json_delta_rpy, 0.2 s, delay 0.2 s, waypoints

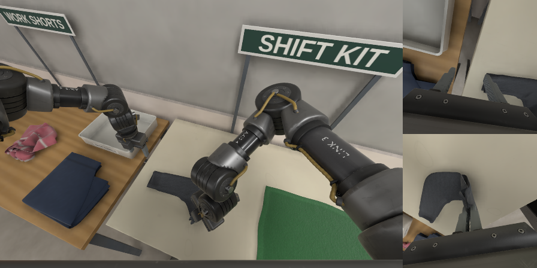R 285 6 929, 11 23 -97, -83 -52 -21, 5. L 540 278 937, 0 0 -100, -31 -95 0, 65. Base. Head 0 50. Camera 127 1 1551, 64 0 -77, 0 -100 0

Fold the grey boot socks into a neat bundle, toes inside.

{"right": {"position": {"x": 71.3, "y": 57.3, "z": 29.2}, "rotation": {"roll": -1.2, "pitch": -4.8, "yaw": 20.2}, "grip": 0.03}, "left": {"position": {"x": 0.4, "y": -0.2, "z": 0.0}}, "base": {"forward": 0.1, "left": 0.0, "turn_left": 0.0}}
